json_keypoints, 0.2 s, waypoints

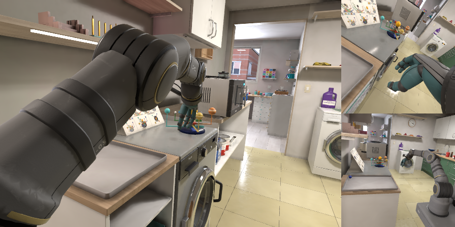R 152 -622 179, 29 1 -96, -2 -100 -2, 38, tips 12 14 104, 18 65 105, 4 65 105. Base. Camera -132 5 348, 46 -87 -18, -88 -48 5
{"arm": {"points": [117.9, -622.8, 294.4, 153.1, -592.9, 179.9, 151.7, -650.8, 179.0], "thumb": [12.3, 14.3, 104.1], "index": [18.0, 64.7, 104.8], "middle": [3.5, 65.0, 105.1]}, "base": [0.0, 0.0, 0.000]}

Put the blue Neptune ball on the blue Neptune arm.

{"arm": {"points": [118.2, -622.9, 294.3, 153.3, -592.8, 179.8, 151.9, -651.0, 178.8], "thumb": [12.4, 14.1, 104.1], "index": [17.9, 64.6, 104.8], "middle": [3.6, 64.9, 105.1]}, "base": [54.4, -2.6, -0.002]}
